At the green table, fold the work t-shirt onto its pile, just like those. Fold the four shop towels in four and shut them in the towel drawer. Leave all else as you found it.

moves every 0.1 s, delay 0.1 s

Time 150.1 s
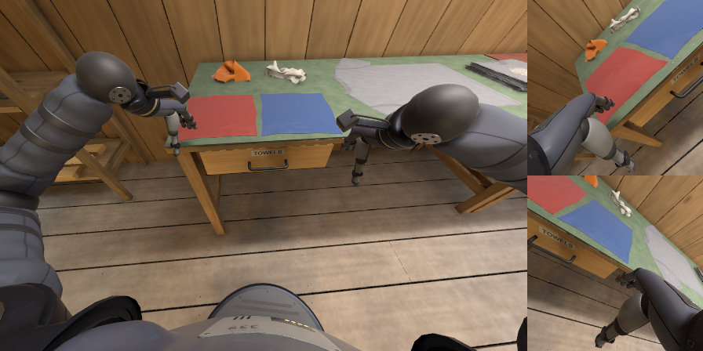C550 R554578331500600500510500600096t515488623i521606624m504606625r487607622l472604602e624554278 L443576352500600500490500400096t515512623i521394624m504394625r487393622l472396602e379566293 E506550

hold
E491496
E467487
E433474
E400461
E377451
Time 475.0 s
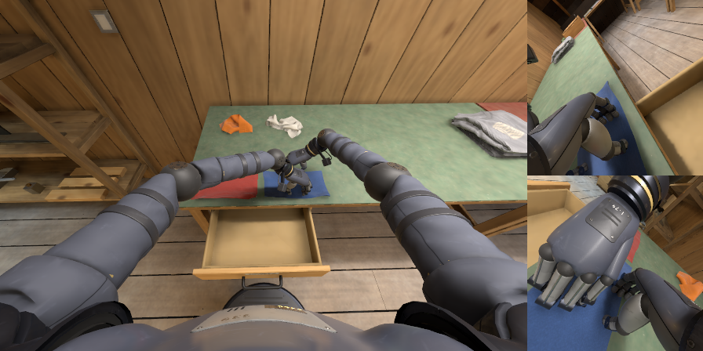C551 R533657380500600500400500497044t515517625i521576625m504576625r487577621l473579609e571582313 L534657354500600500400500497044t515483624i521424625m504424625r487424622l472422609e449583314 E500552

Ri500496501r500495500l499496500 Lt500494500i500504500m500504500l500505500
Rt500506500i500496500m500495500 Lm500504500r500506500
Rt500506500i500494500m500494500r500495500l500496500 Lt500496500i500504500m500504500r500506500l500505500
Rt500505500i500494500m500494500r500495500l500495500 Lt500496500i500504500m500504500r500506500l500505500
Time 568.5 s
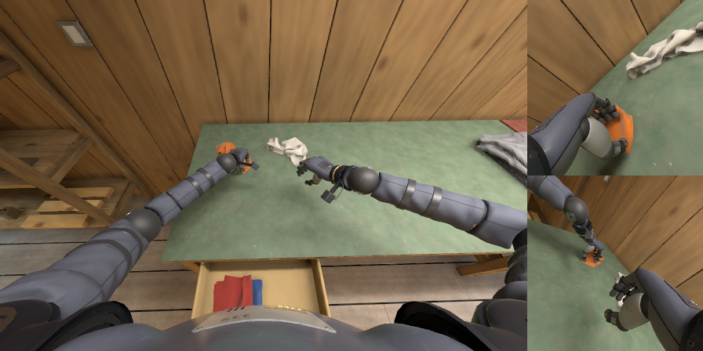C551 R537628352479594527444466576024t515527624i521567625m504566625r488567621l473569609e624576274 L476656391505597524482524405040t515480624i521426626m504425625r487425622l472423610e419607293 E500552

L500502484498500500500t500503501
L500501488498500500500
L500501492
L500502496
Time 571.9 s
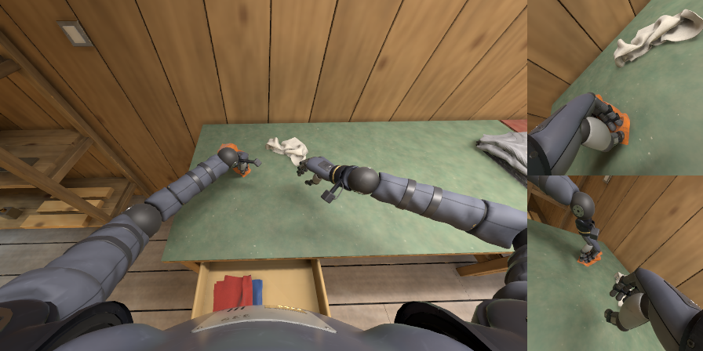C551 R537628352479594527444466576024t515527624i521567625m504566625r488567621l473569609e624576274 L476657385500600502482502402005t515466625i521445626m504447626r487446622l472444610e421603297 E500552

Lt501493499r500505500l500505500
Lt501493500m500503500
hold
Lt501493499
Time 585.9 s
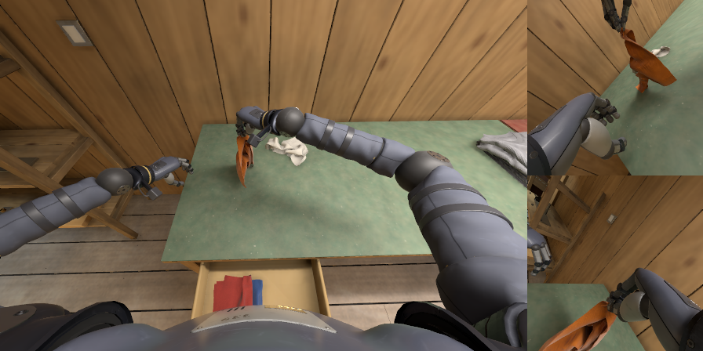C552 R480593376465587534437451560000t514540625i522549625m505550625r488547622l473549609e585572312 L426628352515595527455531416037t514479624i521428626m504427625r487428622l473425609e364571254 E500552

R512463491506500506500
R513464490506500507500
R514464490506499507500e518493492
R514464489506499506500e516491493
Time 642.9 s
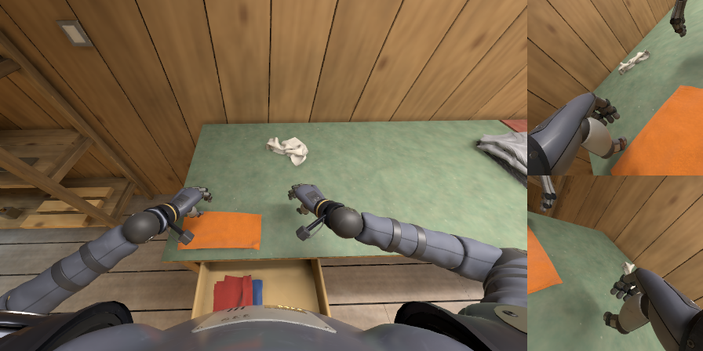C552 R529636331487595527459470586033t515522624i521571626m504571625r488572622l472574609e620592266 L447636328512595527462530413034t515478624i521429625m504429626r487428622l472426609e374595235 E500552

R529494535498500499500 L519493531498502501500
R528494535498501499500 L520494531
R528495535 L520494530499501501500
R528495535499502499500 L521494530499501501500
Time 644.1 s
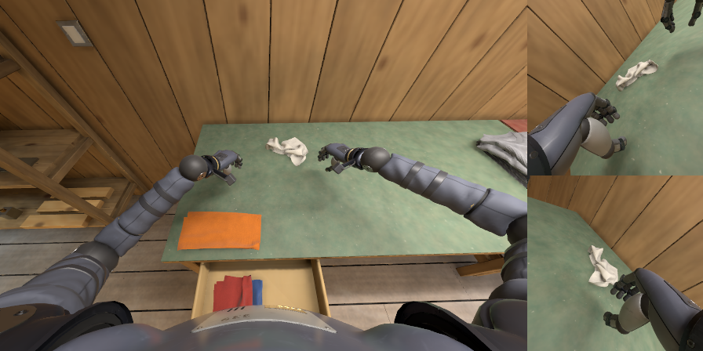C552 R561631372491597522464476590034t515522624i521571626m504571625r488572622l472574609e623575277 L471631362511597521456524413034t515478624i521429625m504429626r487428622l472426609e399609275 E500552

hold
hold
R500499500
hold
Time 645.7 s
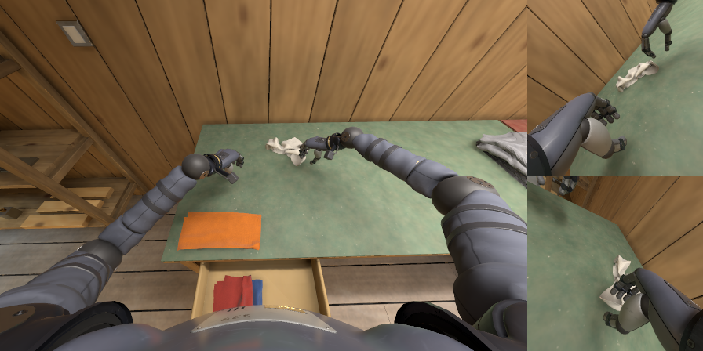C552 R546642389492599507425489565034t515522624i521571626m504571625r488572622l472574609e603578299 L472631363511597522457524413034t515478624i521429625m504429626r487428622l472426609e401610277 E500552

R488520512499490497500
R492523508499493497500
R496522504499496498500
R499520502
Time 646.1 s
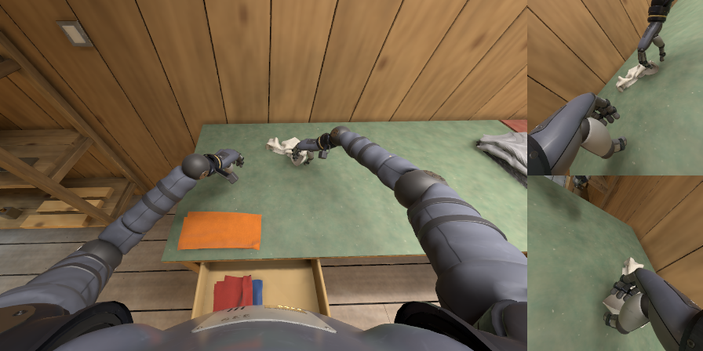C552 R542651393495600503416494554034t515522624i521571626m504571625r488572622l472574609e585583307 L472631363511597522457524413034t515478624i521429625m504429626r487428622l472426609e401610277 E500552

R500515501500500499500
R500511501500500499500
hold
hold
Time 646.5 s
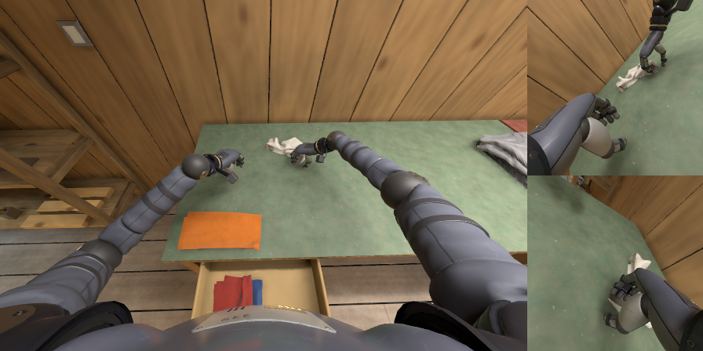C552 R542656393495600503416495554034t515522624i521571626m504571625r488572622l472574609e581585308 L472631363511597522457524413034t515478624i521429625m504429626r487428622l472426609e401610277 E500552

hold
hold
R500500500t500505500i500493500m500495500r500495500l500495500
R500501500
Ri500493499m500495500r500495500l500495500
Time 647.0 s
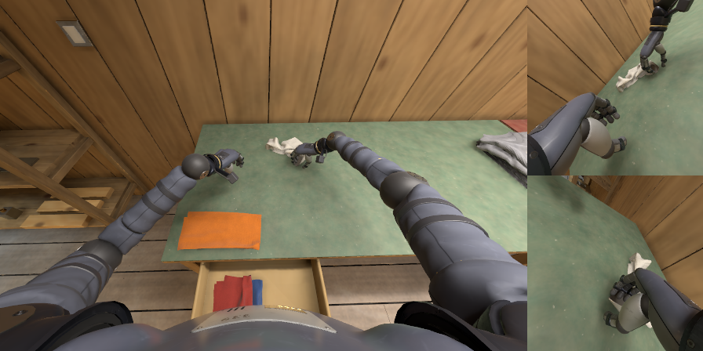C552 R542656393496600503416495554029t515525624i521568626m504569625r488570622l472571609e581585308 L472631363511597522457524413034t515478624i521429625m504429626r487428622l472426609e401610277 E500552

Rt500504500i500493499m500495500r500495500l500495500
Rt500503500i500494500m500495500r500495500l500495500
Rt500503500m500495500r500495500l500495500
Rt500504500i500496500m500495500r500495500l500495500
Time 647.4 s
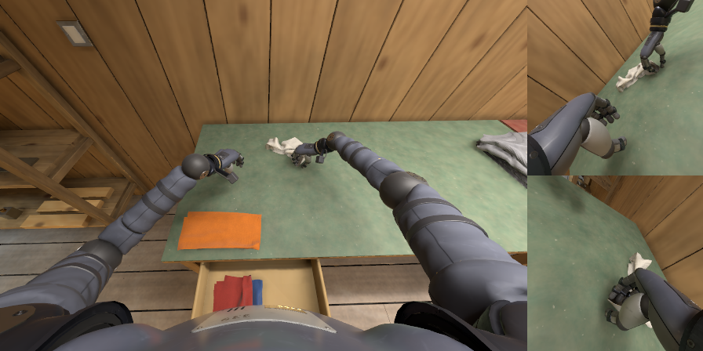C552 R542657393496600503416495554016t515529624i521560626m504562625r488563622l472564609e580585308 L472631363511597522457524413034t515478624i521429625m504429626r487428622l472426609e401610277 E500552

Rt500504500i500494500m500495500r500495500l500495500
Rt500504500i500494500m500495500r500495500l500495500
Rt500504500i500494500m500495500r500495500l500495500
Rt500504500i500494499m500495500r500495500l500495500
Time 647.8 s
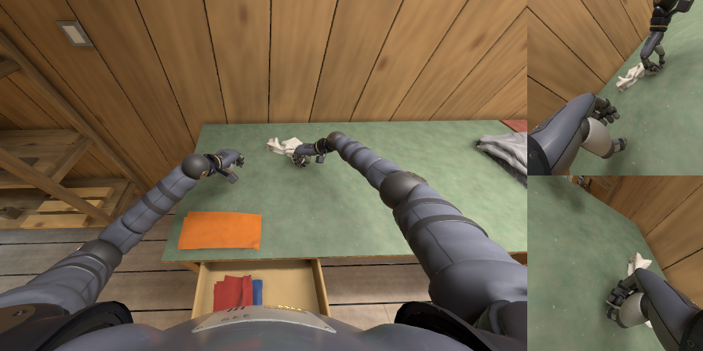C552 R542657393496600503416495554007t515534624i521554626m504556626r488557622l472559609e580585308 L472631363511597522457524413034t515478624i521429625m504429626r487428622l472426609e401610277 E500552

Rt500504500i500494499m500495500r500495500l500494500
Rt500504500i500495499m500494500r500495500l500494500
Rt500505500m500494500r500495500l500494500
Rt500506500r500495500
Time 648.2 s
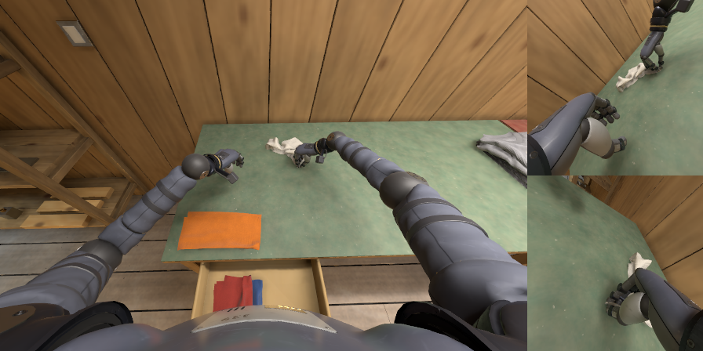C552 R542657393496600503416495554000t515536625i521550626m504550626r488551622l472552610e580585308 L472631363511597522457524413034t515478624i521429625m504429626r487428622l472426609e401610277 E500552

Rt500508499
Rt501511497i499494498m500497498
Rt502524491i498486495m500493496
Rt504535483i497480491m501489494
Rt505537481i497479490m501489494
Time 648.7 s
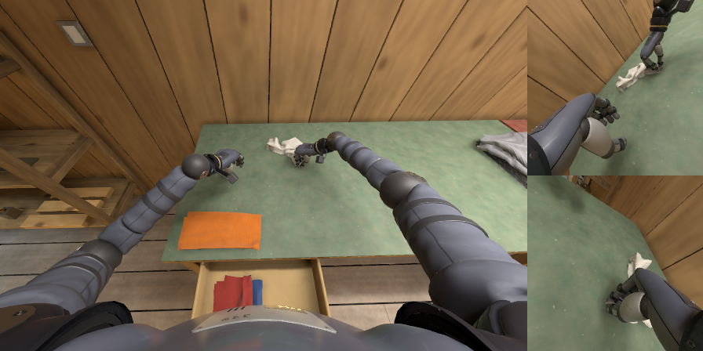C552 R542657393496600503416495554000t515538625i522550626m504548626r488547622l472549609e580585308 L472631363511597522457524413034t515478624i521429625m504429626r487428622l472426609e401610277 E500552

hold
hold
R500494499t505534482
R500487499500500501500e512492499
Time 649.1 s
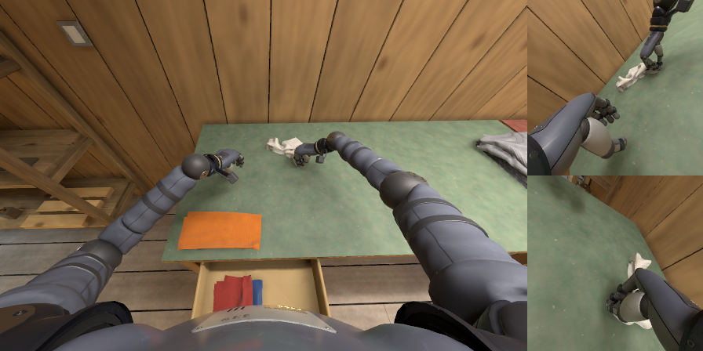C552 R542656393496600503416495554000t514540625i521547625m508549626r488547622l472549609e580585308 L472631363511597522457524413034t515478624i521429625m504429626r487428622l472426609e401610277 E500552

R499478499501501502500
R499473498502502503500
R498471497502502503500
R498471496502502504500
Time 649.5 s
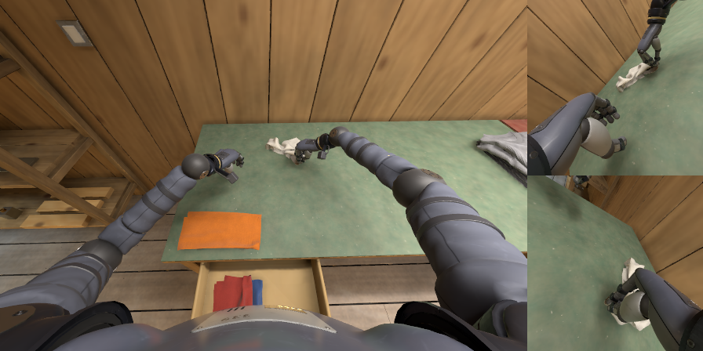C552 R541648393493600505417492555000t514540625i521547625m508548626r488547622l472549609e588581307 L472631363511597522457524413034t515478624i521429625m504429626r487428622l472426609e401610277 E500552

R497472496503503505500
R496473495503504505500
R496472494503504505500
R496473493504504505500e520489491
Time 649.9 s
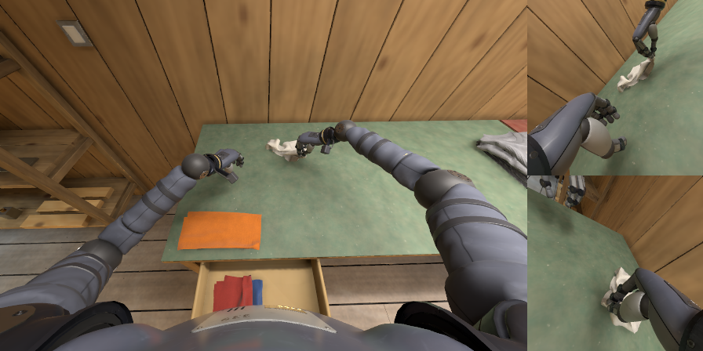C552 R540636391488599509420485558000t515540625i521547625m508548626r488547622l472549609e596578304 L472630363511597522457524413034t515478624i521429625m504429626r487428622l472426609e401610277 E500552

R496476493504504506500
R496479494504504505500
R497485495503503504500
R497489496502502503500
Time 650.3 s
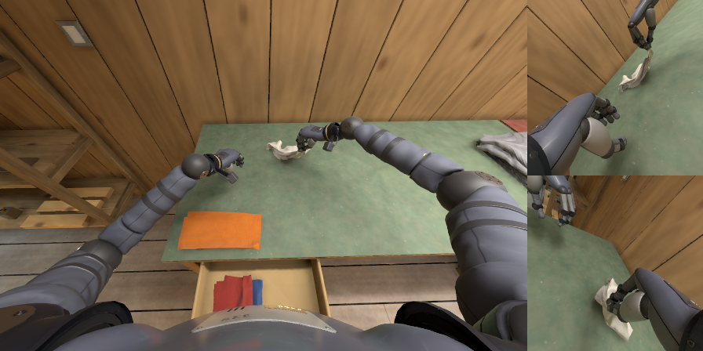C552 R538626389481597516425475561000t515540625i521547625m508548626r488547622l472549609e604574300 L472631363511597522457524413034t515478624i521429625m504429626r487428622l472426609e401610277 E500552

hold
R499498499
hold
hold
hold
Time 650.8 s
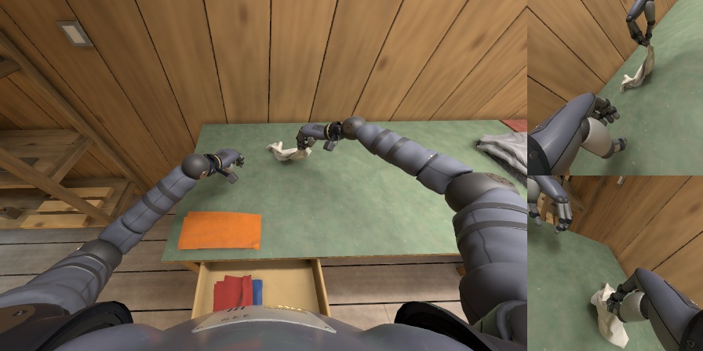C552 R537623388479596518427473562000t515539625i521547625m508548626r488547622l472549609e606574298 L472631363511597522457524413034t515478624i521429625m504429626r487428622l472426609e401610277 E500552

hold
hold
hold
hold
R500500500
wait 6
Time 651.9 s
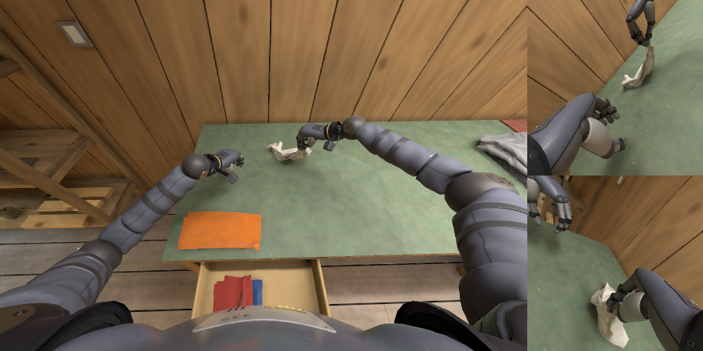C552 R537623388479596518427473562000t515539625i521547625m508548626r488547622l472549609e606574298 L472631363511597522457524413034t515478624i521429625m504429626r487428622l472426609e401610277 E500552

R498492498502502502500 L498499496499498499500
R496483496503504504500 L496498492498496497500
R494473493504505505500 L494497488498494496500
R492468491506506506500 L492496485497492494500
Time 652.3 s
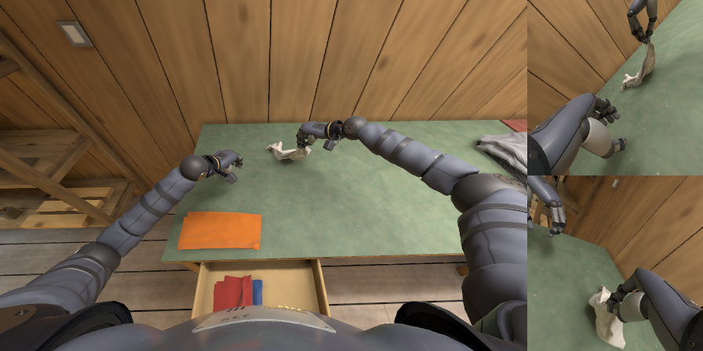C552 R536619387476595521430468564000t515539625i521547625m508547626r488547622l472549609e608573297 L471630361513597520461524411034t515478624i521429625m504429626r487428622l472426609e400610275 E500552

R491465490507506506500e515484491 L492496484497491493500
R491465489506506506500e513487491 L493496484497491493500
R491465490506507506500e510492492 L494496484496491493500
R490467490506508506500e507501492 L495496484496491493500
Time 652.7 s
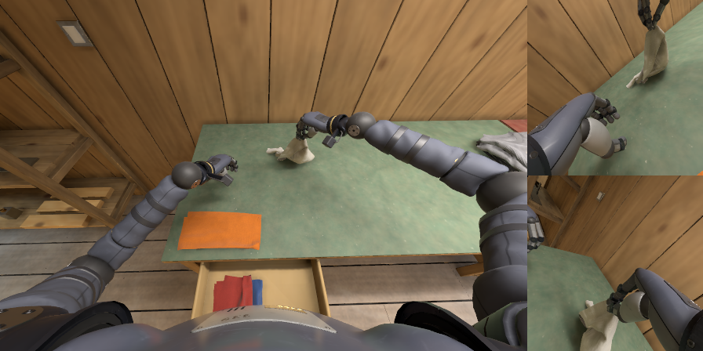C552 R532604383471590532439457566000t514539625i521547625m508547626r488547622l472549609e614567294 L468628354520596518475523406034t515478624i521429625m504429626r487428622l472426609e398612269 E500552

R490467489506508506500 L497496484497491492500
R490468489506507505500 L498496484497491492500e498505484
R491468489506507504500 L498496485497490492500e500505485
R491469490505508504500 L499496486498490491500
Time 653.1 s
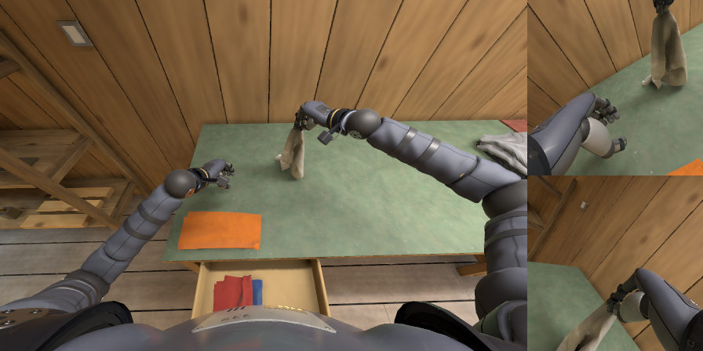C552 R528590379469584544450446568000t515539625i521547625m508547626r488547622l472549609e616569290 L467627348529594517490521403034t515478624i521429625m504429626r487428622l472426609e398615262 E500552

R491470490505508504500 L500496486498490491500
R491471489505508503500 L501496486498491491500
R491472489505508503500 L501496487498491491500
R491473489505508503500 L501496487499490491500
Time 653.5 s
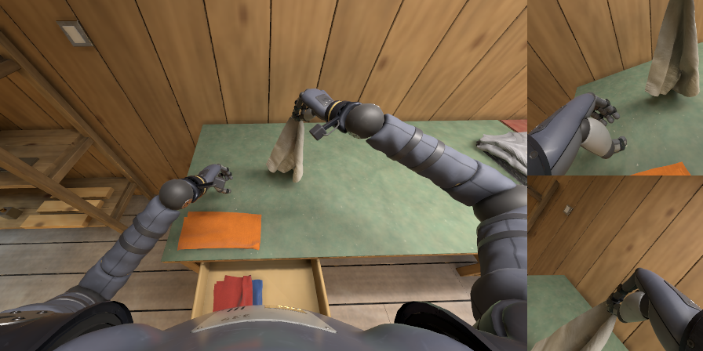C552 R524577375470579553461439569000t515539625i521547625m508547626r488547622l472549609e615573290 L467625342539590519507518402034t515478624i521429625m504429626r487428622l472426609e399618255 E500552

R490474490505507502500 L502496487499490490500
R491475490504507502500 L502496487500490490500
R492476489504508502500 L503496488500490491500
R492477489504508501500e488497513 L504496489500491491500
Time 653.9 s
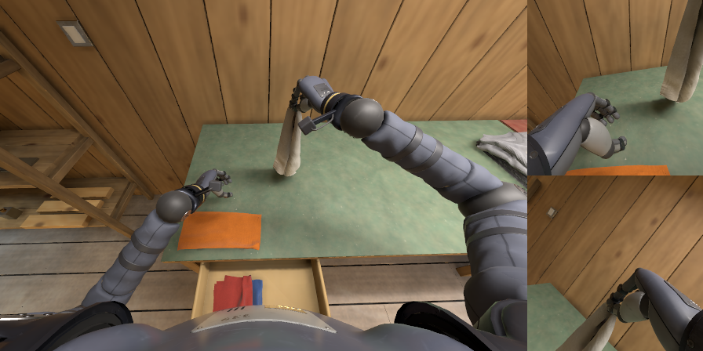C552 R520566371473574561471433568000t515539625i521547625m508547626r488547622l472549609e611574294 L469623336548584525524515404034t515478624i521429625m504429626r487428622l472426609e404622246 E500552

R492480491503507501500e488495513 L504496490500492491500
R493483493502506501500 L504497491500492492500
R495488494502504500500 L504498494500494494500
R497492496501503500500 L503499496501496496500
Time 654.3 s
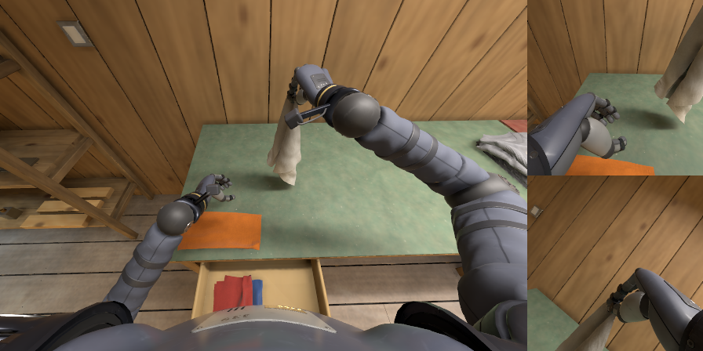C552 R517557367479571567479429568000t515539625i521547625m508547626r488547622l472549609e605573300 L471621333555577532538511408034t515478624i521429625m504429626r487428622l472426609e411626237 E500552

R499496498 L502499498
hold
hold
hold
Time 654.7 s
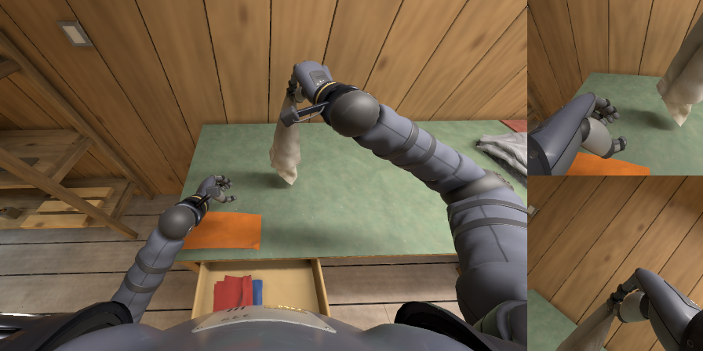C552 R517556367480571568480429568000t515539625i521547625m508547626r488547622l472549609e604573300 L471621332556576533540511409034t515478624i521429625m504429626r487428622l472426609e412626235 E500552

hold
hold
hold
hold
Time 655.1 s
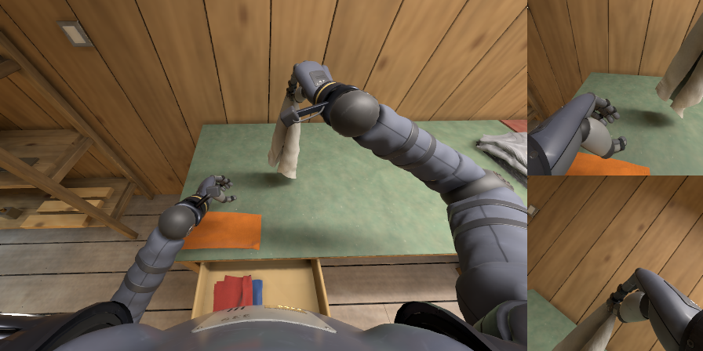C552 R517556367480571568480429568000t515539625i521547625m508547626r488547622l472549609e604573300 L471621332556576533540511409034t515478624i521429625m504429626r487428622l472426609e412626235 E500552

hold
hold
hold
hold
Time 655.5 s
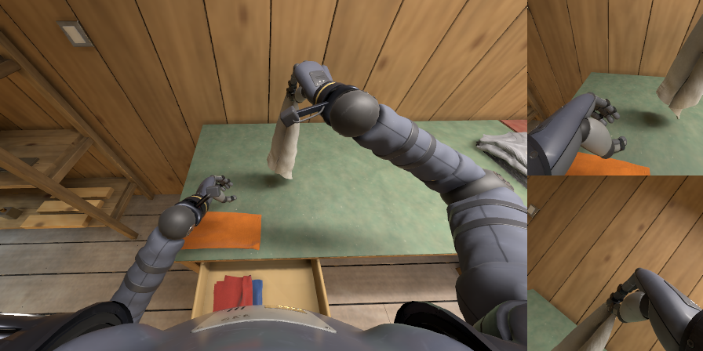C552 R517556367480571568480429568000t515539625i521547625m508547626r488547622l472549609e604573300 L471621332556576533539511409034t515478624i521429625m504429626r487428622l472426609e412626235 E500552

hold
hold
hold
hold
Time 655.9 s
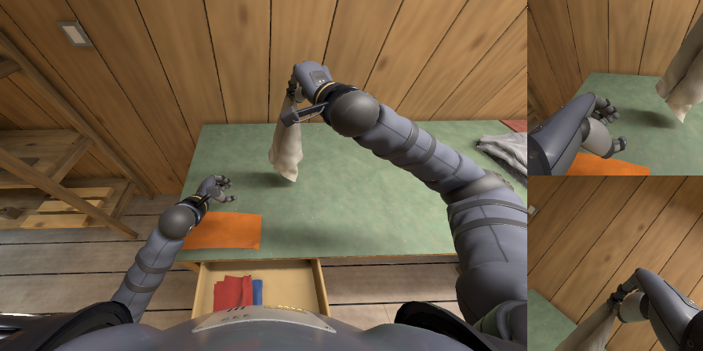C552 R517556367480571568480429568000t515539625i521547625m508547626r488547622l472549609e604573300 L471621332556576533539511409034t515478624i521429625m504429626r487428622l472426609e412626236 E500552

hold
hold
hold
hold
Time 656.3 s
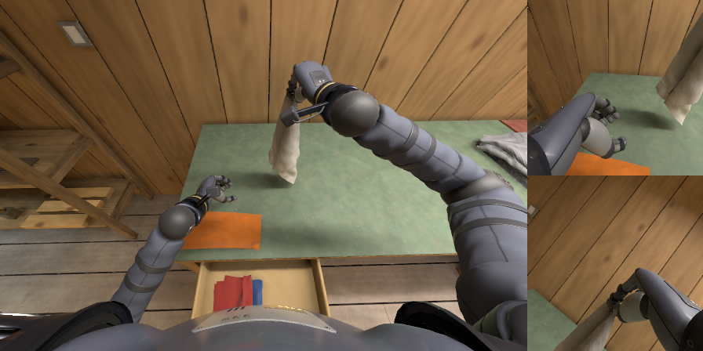C552 R517556367480571568480429568000t515539625i521547625m508547626r488547622l472549609e604573300 L471621332556576533539511409034t515478624i521429625m504429626r487428622l472426609e412626235 E500552

hold
hold
hold
hold
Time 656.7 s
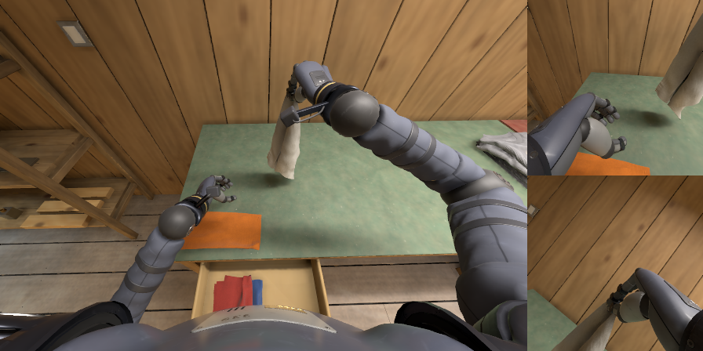C552 R517556367480571568480429568000t515539625i521547625m508547626r488547622l472549609e604573300 L471621332556576533539511409034t515478624i521429625m504429626r487428622l472426609e412626235 E500552

hold
hold
hold
hold
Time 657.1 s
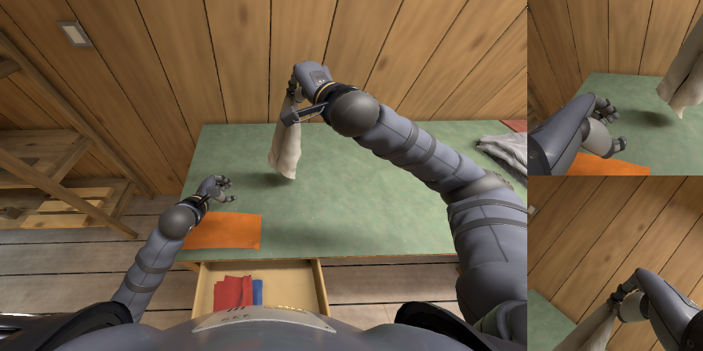C552 R517556367480571568480429568000t515539625i521547625m508547626r488547622l472549609e604573300 L471621332556576533539511409034t515478624i521429625m504429626r487428622l472426609e412626235 E500552

hold
hold
hold
hold
